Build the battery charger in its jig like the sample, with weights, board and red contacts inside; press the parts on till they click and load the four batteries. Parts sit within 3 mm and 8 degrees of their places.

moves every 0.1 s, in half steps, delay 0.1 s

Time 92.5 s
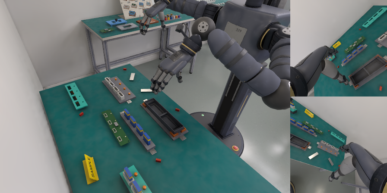C539 R511583480500600500409500458096t515488623i521606624m504606625r487607622l472604602e525563566 L520599387500600500590500543096t515512623i521394624m504394625r487393622l472396602e603587357

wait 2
Ri501500500r500489501l500498501
Ri502500500m501500500r500458494l502476507
Ri502500500m502500500r502437467l506446496
Rm502500500r503450448l507439468
Rr502477457l505462455
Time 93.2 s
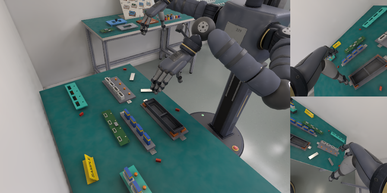C539 R511583480500600500409500458096t515488623i523605624m505606625r488562613l474576609e525563566 L520599387500600500590500543096t515512623i521394624m504394625r487393622l472396602e603587357

Rl501489465
Rl500500486
Rt500501500i501498501m500499500r500501495l500501494
R496508502500496500500t500509501i500488501m500491500
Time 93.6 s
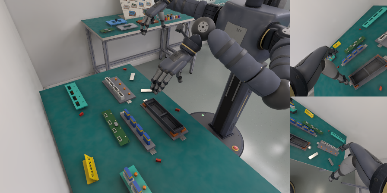C539 R511583480500600500409500458096t515488623i523606624m506606625r490539570l478538563e525563566 L520599387500600500590500543096t515512623i521394624m504394625r487393622l472396602e603587357

R489520504500490500500t500511501i500486501m500488500
R478546508500478500500t500514501i500489500m500488500
R464578512500462500500t500503501i500502500m500499500
R452598517500452500500t500515501i500494501m500493500r500500498l501500498
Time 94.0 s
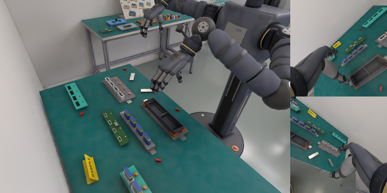C539 R509588481500600500414500450079t515499624i523592626m506595625r490540566l478539560e526566570 L520599387500600500590500543096t515512623i521394624m504394625r487393622l472396602e603587357

R446602518500450500500t500503500i500497500m500496500r501500500l501500500
R445602516497448500500t500512500i500494500m500493500r500500499l500500499
R445602516497446500500t502527496i499487499m500486498r500500497l500500498
R446602518499446502500t500503500i500499500m500496500r499500500l500501500e508528506
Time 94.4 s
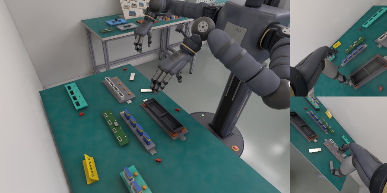C539 R498610484500600500438501421065t515508625i523588626m506589625r490540566l479539559e532577579 L520599387500600500590500543096t515512623i521394624m504394625r487393622l472396602e603587357

R445602516499448502500t500488499i501505499m500504500l500500501e496528492
R449602515499452502500r500500502e492532485
R457602514500458500500
R467600512500468500500i500501500
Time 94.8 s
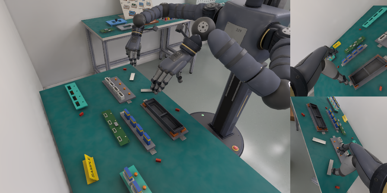C539 R486632487500600500473500404065t515508624i524588625m506588625r490540566l478539559e532584578 L520600387500600500590500543096t515512623i521394624m504394625r487393622l472396602e603587357

R479600506499478502500
R489574504499488502500
R496532502
R500504500
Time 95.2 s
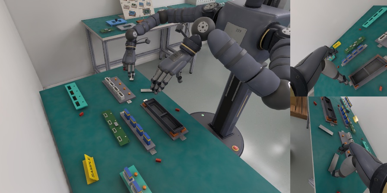C539 R481653489501600500491500400070t515505624i524589625m506589625r490540566l478539559e530593573 L520600387500600500590500543096t515512623i521394624m504394625r487393622l472396602e603587357

hold
hold
hold
hold
R499506502
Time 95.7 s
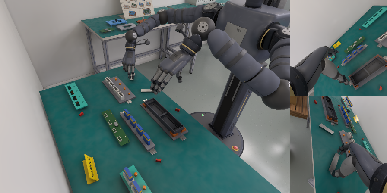C539 R481653489500600500491500400070t515505624i524589625m506589625r490540566l478539559e530593573 L520599387500600500590500543096t515512623i521394624m504394625r487393622l472396602e603587357

R497512500
R498516499
R500514500
R502510501502500501500
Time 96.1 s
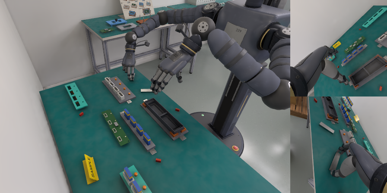C539 R480656489500600500491500400070t515505624i524589625m506589625r490540566l478539559e530594573 L520599387500600500590500543096t515512623i521394624m504394625r487393622l472396602e603587357

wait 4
Rm500500501
hold
hold
Rt500507500i500494500m500495500
hold
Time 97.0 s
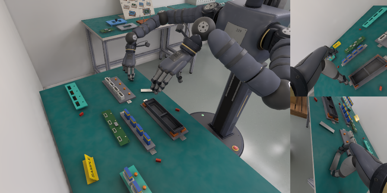C539 R480656489499600500491500400070t515504624i524589625m506589625r490540566l478539559e530594573 L520599387500600500590500543096t515512623i521394624m504394625r487393622l472396602e603587357

hold
Rt500505500i500494500m500495500
Rt499500500m501500500
Rt500505500i500497500m500498500
Rt501516499i499492500m500493499r500500498l501500498
Rt501526496i499487499m500488498r500500497
Rt502529495i499485499m500486498l501501497
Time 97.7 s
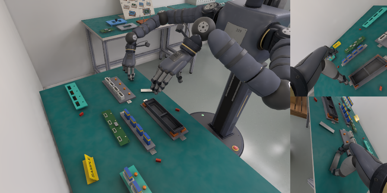C539 R480656489499600500491500400061t515510624i524585625m506587625r490540565l479539558e530594573 L520599387500600500590500543096t515512623i521394624m504394625r487393622l472396602e603587357

Rt502529495r500500497
Rr500500497l501500498
Rl500500498
Rr500500497l500500498
hold
Rr500501497l500501498
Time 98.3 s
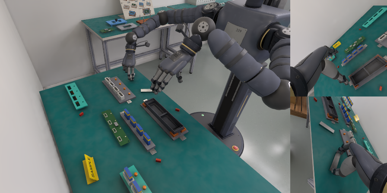C539 R480656489499600500490500400061t515510624i524585625m507587625r490540560l479540554e530594573 L520599387500600500590500543096t515512623i521394624m504394625r487393622l472396602e603587357

hold
hold
R502484501r500501499l500501498
R503464500
R505460488500496500500
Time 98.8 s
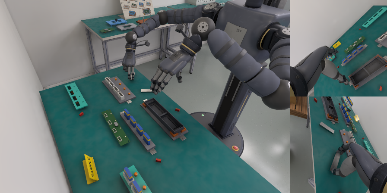C539 R480654489500600500491500400061t514510624i525584626m507587625r490541557l478541552e530594573 L520600387500600500590500543096t515512623i521394624m504394625r487393622l472396602e603587357

R512470473500492500500r499501499
R525478445500486500500e482494472
R534480422500480500500e473496454
R540482408500478500500e471500444
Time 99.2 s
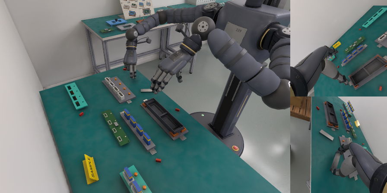C539 R484648481500600500499500400061t514510624i525584626m507587625r490542556l478542551e528592570 L520599387500600500590500543096t515512623i521394624m504394625r487393622l472396602e603587357

R544482404500476500500
R545482402500476500500
R544482404500476500500
R544482404500476500500
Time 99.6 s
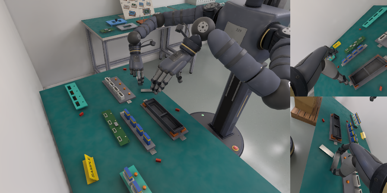C539 R494644460500600500517500401061t514510624i525584626m507587625r490542556l478542551e521593556 L520599387500600500590500543096t515512623i521394624m504394625r487393622l472396602e603587357

R545484402500476500500e481498417
R545488402499474502500e485496412
R544494404499474502500e492500410
R544498404498476499500e497500401
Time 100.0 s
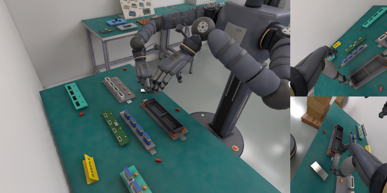C539 R503642438499600500536500407061t514510624i525584626m507587625r490542556l478542551e517593537 L520600387500600500590500543096t515512623i521394624m504394625r487393622l472396602e603587357

R545500405498476499500
R540512414500478500500
R533526429500482500500
R523534451499488502500
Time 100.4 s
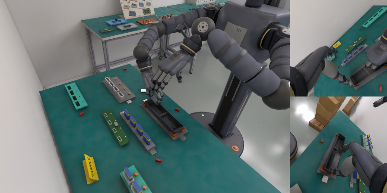C539 R512644418500600500551500414061t514510624i525584626m507587625r490542556l478542551e518594515 L520599387500600500590500543096t515512623i521394624m504394625r487393622l472396602e603587357

R513534472499494502500
R506520490
R503506497
hold
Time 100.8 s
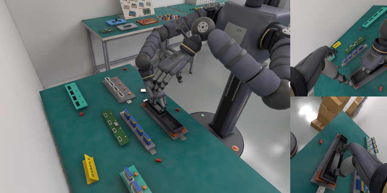C539 R515650413500600500555500416061t513510624i525584626m507587625r490542556l478542551e521598507 L520600387500600500590500543096t515512623i521394624m504394625r487393622l472396602e603587357

hold
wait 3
R502504501500504500500
R502508501500506500500
R500508503500504500500
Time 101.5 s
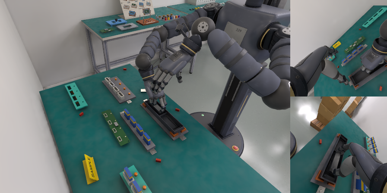C539 R515650413500600500554500416061t513510624i525584626m507587625r490542556l478542551e521598507 L520599387500600500590500543096t515512623i521394624m504394625r487393622l472396602e603587357

R500506500
R500508500
R501510498
R502508501
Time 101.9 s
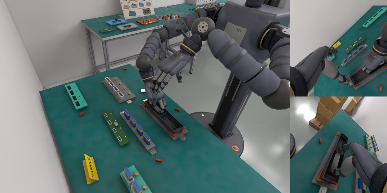C539 R515652413500600500552500415061t513510624i525584626m507587625r490542556l478542551e521599507 L520600387500600500590500543096t515512623i521394624m504394625r487393622l472396602e603587357

R502502501
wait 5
Rt503526496i498487499m499487498r500501500l500500501
R500498500t502513499i499494500m499493499r500499502l501499503
Rt502499500i499502500m500499500r500499505l501498507
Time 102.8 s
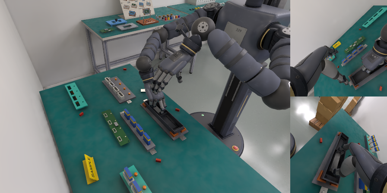C539 R515653413500600500552500415061t513510624i524584626m507587625r490542556l478542551e522600507 L520600387500600500590500543096t515512623i521394624m504394625r487393622l472396602e603587357

R500494500t501494500i500505500m500502500r500498508l500498505
R500478500t501493500i500506500r500499507l500499503
R500464503t500495500i500504500l500500502
R499468510500494500500i500501500
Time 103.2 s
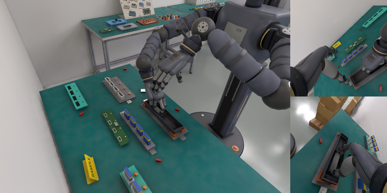C539 R515651413500600500552500415068t515506624i524589626m506589625r490540564l478539557e521599507 L520599387500600500590500543096t515512623i521394624m504394625r487393622l472396602e603587357

R495480522500484500500l501500502
R488488539501470498500e495490509
R484490557501458498500e494488513
R483494567500450500500
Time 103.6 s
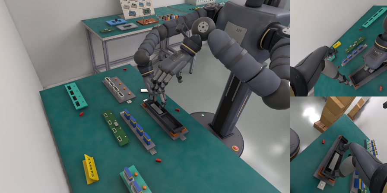C539 R514646418500600500562500422070t515504624i524590626m506589625r490540566l479539559e520596509 L520600387500600500590500543096t515512623i521394624m504394625r487393622l472396602e603587357

R482496571500448500500
R481498573501446498500
R481502573501446498500
R481510573500446500500
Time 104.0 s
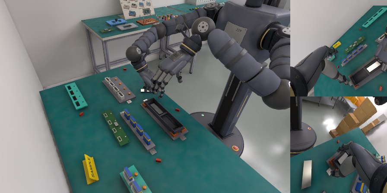C539 R510645433500600500587500451070t515504624i524590626m506589625r490540566l479539559e519595512 L520599387500600500590500543096t515512623i521394624m504394625r487393622l472396602e603587357

R481520573502446501500e496494507
R485524565503452500500
R486524554503460500500
R492526538502472501500
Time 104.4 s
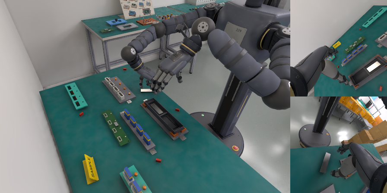C539 R506648448500600499599500488070t515504624i524590626m506589625r490540566l479539559e518594515 L520600387500600500590500543096t515512623i521394624m504394625r487393622l472396602e603587357

R495524522500482500500
R498514512
hold
hold
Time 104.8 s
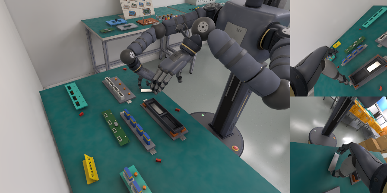C539 R504653454500600500600500504070t515504624i524590626m506589625r490540566l479539559e519596515 L520599387500600500590500543096t515512623i521394624m504394625r487393622l472396602e603587357

R500500500
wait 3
R500508500
R500514500
R500518500
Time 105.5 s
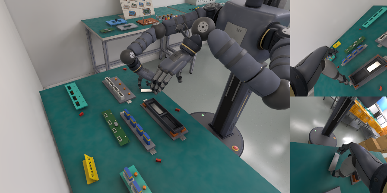C539 R504653454500600500600500504070t515504624i524590626m506589625r490540566l479539559e519596515 L520599387500600500590500543096t515512623i521394624m504394625r487393622l472396602e603587357

R500516500
hold
hold
R500504500
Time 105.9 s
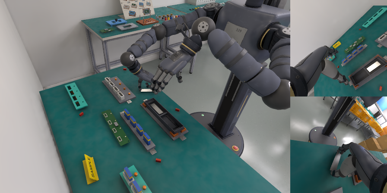C539 R504656454500600500600500503070t515504624i524590626m506589625r490540566l479539559e519598515 L520599387500600500590500543096t515512623i521394624m504394625r487393622l472396602e603587357

hold
hold
Ri499499499
hold
Rt501501500
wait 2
Rt500506500i501493500m500495500
Ri501493501
Ri500493501
Rt500505500i500494500m500495500
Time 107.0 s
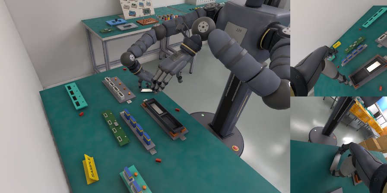C539 R505656454500600500600500504063t515507624i524584625m507587625r490540566l479539559e519598515 L521599387500600500590500543096t515512623i521394624m504394625r487393622l472396602e603587357

Rt500505500i500499500m500500501
Rt500501500
Rt500510500i499495500m500495500r500500499
Rt501521498i499489499m499489498r500500497l500500497
Rt502529496i499485499m499485498
Rr500500497l501500497
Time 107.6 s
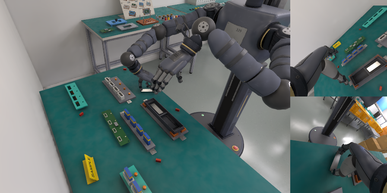C539 R505656454500600500600500503061t515509624i524584625m506587625r490540564l479539558e519598515 L521599387500600500590500543096t515512623i521394624m504394625r487393622l472396602e603587357

Rt502529495r500500497l501501498
Rl501501498
Rr500500497l500500498
Rl500500498
Rr500501497l500500498
hold
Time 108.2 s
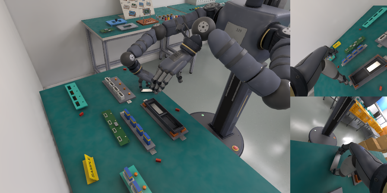C539 R505656454501600500600499503061t514510625i524584626m506587625r490540559l479540553e519598515 L521599387500600500590500543096t515512623i521394624m504394625r487393622l472396602e603587357

Rr500501498l500501498
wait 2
R500484500r500501499l500501499
R500464497
R503452487502504501500
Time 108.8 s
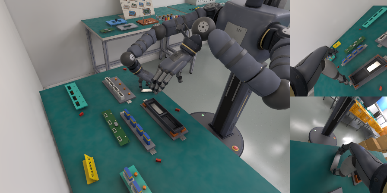C539 R505655454500600500600500503061t514510625i524584626m506587626r490541557l478541551e519597515 L520600387500600500590500543096t515512623i521394624m504394625r487393622l472396602e603587357

R510452475502512501500r499501499e497476497
R521454450500524500500e499476489
R528460429500534500500
R534474416500540500500
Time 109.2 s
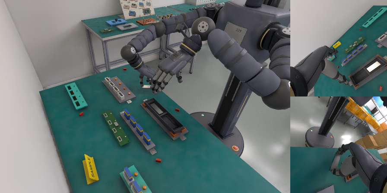C539 R507645448500600500600500493061t514510625i524584626m506587626r490543556l478542550e518593513 L520599387500600500590500543096t515512623i521394624m504394625r487393622l472396602e603587357

R536490410500542500500
R537498409497544500500
R537498409497544500500
R536498410499544502500e511500462
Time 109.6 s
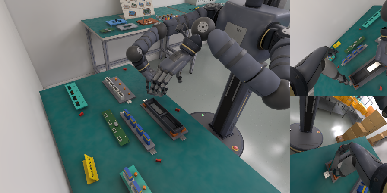C539 R514642428500600501593500463060t513510625i524584626m506587626r489543556l478542550e520593506 L520600387500600500590500543096t515512623i521394624m504394625r487393622l472396602e603587357

R537498409499544502500e512496463
R537498409499544502500e515498457
R536502410499542502500e519498456
R531512419497538500500e519500461
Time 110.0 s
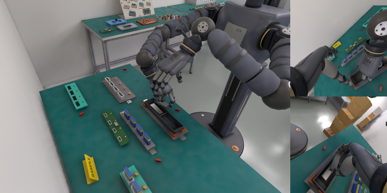C539 R523642408500600501576501434060t513510625i524584626m506587626r489543556l478542550e524593497 L520600387500600500590500543096t515512623i521394624m504394625r487393622l472396602e603587357

R525524432497532500500
R517532454499522502500
R512532473499514502500
R505522488
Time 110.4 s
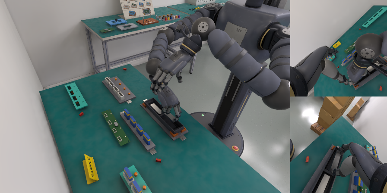C539 R528646394500600500558500419060t513510625i524584626m506587626r489543556l478542550e528594488 L520600387500600500590500543096t515512623i521394624m504394625r487393622l472396602e603587357

R500512497
hold
hold
hold
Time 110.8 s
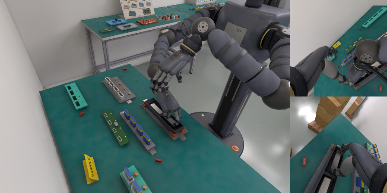C539 R529650392500600500556500417060t513510625i524584626m506587626r489543556l478542550e529596487 L520599387500600500590500543096t515512623i521394624m504394625r487393622l472396602e603587357

hold
R502500501
hold
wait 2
R500502500500504500500
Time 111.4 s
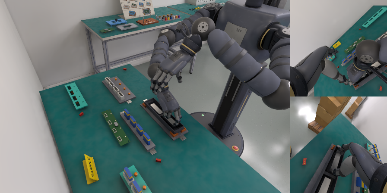C539 R529650392500600500556500417060t513510625i524584626m506587626r489543556l478542550e529596487 L520600387500600500590500543096t515512623i521394624m504394625r487393622l472396602e603587357

R502506501500506500500
R502508504
R502508501
R500510500
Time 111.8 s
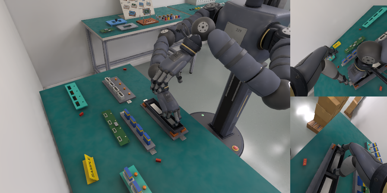C539 R529651392500600500554500416060t513510625i524584626m506587626r489543556l478542550e529597488 L520599387500600500590500543096t515512623i521394624m504394625r487393622l472396602e603587357

R500512500
R502508501
hold
hold
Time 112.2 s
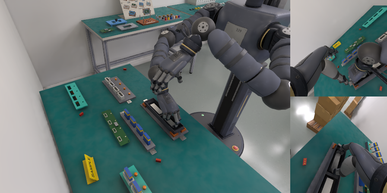C539 R529653392500600500554500416060t513510625i524584626m506587626r489543556l478542550e529598488 L520599387500600500590500543096t515512623i521394624m504394625r487393622l472396602e603587357

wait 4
Rt503525496i499487498m500487497r500500501l500499501
R500498500t502513499i499494500m500493499r501498503l501498504
Rt502499500i500502500m500500499r501498506l501498507
R502494501t502494500i500505500m500502500r500498508l501499504
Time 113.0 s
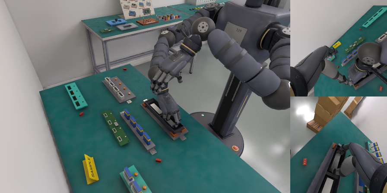C539 R529653392500600500554500416061t514510625i524584626m506587625r490541558l478540553e529598488 L520600387500600500590500543096t515512623i521394624m504394625r487393622l472396602e603587357

R502474501t502493500i500506500m500502500
R500452500t500495500i500504500r500500504l500500502
R500440500
R500434500e489462501
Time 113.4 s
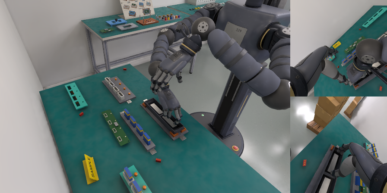C539 R529646392500600500554500416070t515504625i524590626m506589625r490540565l478540557e528596488 L520599387500600500590500543096t515512623i521394624m504394625r487393622l472396602e603587357

R500430500l500500501e490458499
R499432502e492462501
R500458500l501500501
R500486500
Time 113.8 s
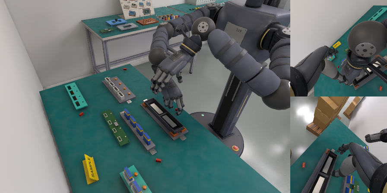C539 R529632392499600500554500416071t515504625i524590626m506589625r490540566l478540558e526587489 L520600387500600500590500543096t515512623i521394624m504394625r487393622l472396602e603587357

hold
Rl500499501
B501500501
B507500510
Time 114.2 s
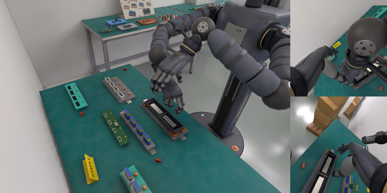C539 R529631392500600500554500416071t515504625i524590626m506589625r490540566l479539559e526586489 L520599387500600500590500543096t515512623i521394624m504394625r487393622l472396602e603587357

B519500527
R498502496 L499502494 B532501544
R496506492 B541502556
B545503561
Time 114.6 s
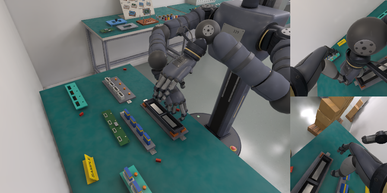C539 R530631378500600499561500421071t515504625i524590626m506589625r490540566l479539560e519586477 L522599372500600500586500551096t515512623i521394624m504394625r487393622l472396602e606587351

R503500497 B544502559
B538502550
R502496504 B527501537
B513500518
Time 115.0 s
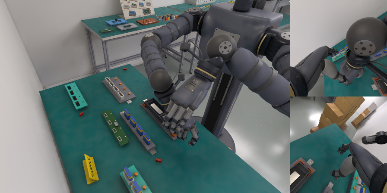C539 R534632351500600500574500433071t515504625i524590626m506589625r490540566l479539560e507586447 L527600344500600501576499565096t515512623i521394624m504394625r487393622l472396602e614587338

R501496506 L502496507
R499494510 L501494511
L499496507
R498502499
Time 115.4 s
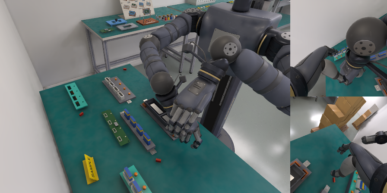C539 R535631350500600500575500434071t515504625i524590626m506589625r490540566l479539560e505586441 L528599343500600500575500566096t515512623i521394624m504394625r487393622l472396602e615587336

hold
hold
hold
hold
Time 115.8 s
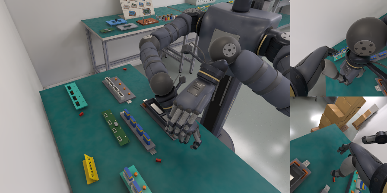C539 R534631350500600500575500434071t515504625i524590626m506589625r490540566l479539560e505586442 L528599342500600500575500566096t515512623i521394624m504394625r487393622l472396602e615587336

hold
hold
Ri499501500m500498500
Rt500495500i497506500m499483494
